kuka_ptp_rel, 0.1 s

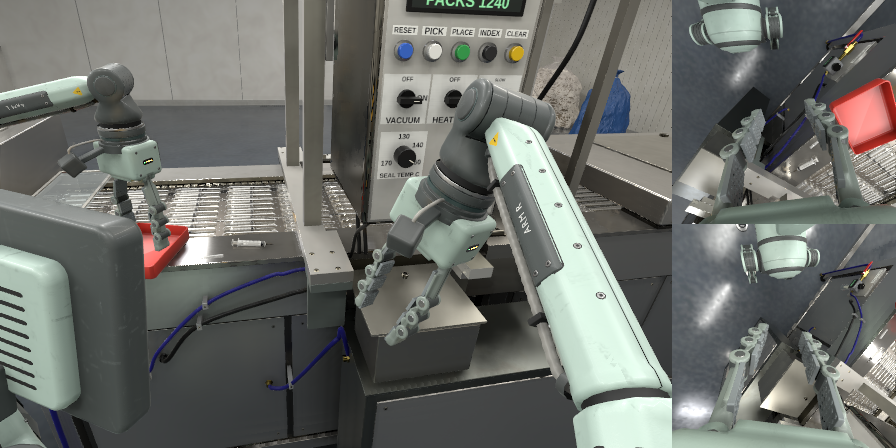R joints -11 135 44 90 -24 103 -125, 402 -222 1144, -6 32 -94, 32 90 29, 45. L joints -10 137 49 101 -36 103 -128, 384 220 1106, 1 -1 -100, -14 99 -1, 58. Torso joints 238. Camera 58 -368 1446, 75 47 -46, 55 -83 4

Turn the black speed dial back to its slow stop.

R: PTP_REL {A1 -0.85, A2 -0.26, A3 -0.48, A4 -2.08, A5 1.54, A6 -0.52, A7 1.58}
R: GRIP(45.8)
L: PTP_REL {A1 -1.31, A2 0.50, A3 -1.28, A4 -1.56, A5 -0.41, A6 -1.35, A7 1.91}
L: GRIP(27.1)
